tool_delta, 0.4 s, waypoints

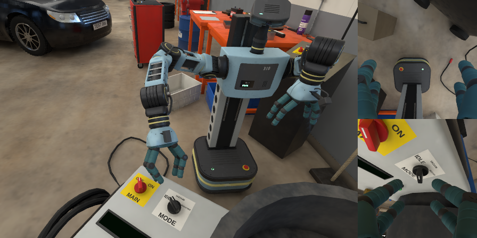R -9 451 342, 20 76 -62, 90 11 43, 40, tips 19 -28 131, 19 28 131, -19 28 131, -19 -28 131. L 390 366 518, 0 100 0, -100 0 -10, 112, tips 19 66 131, 19 -66 131, -19 -66 131, -19 66 131. Camera 1339, 3 60 80, 100 -5 0

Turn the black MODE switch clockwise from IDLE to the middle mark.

R492500515498498501491t500505500i500495500m500495500r500505500 L500500501500500500500
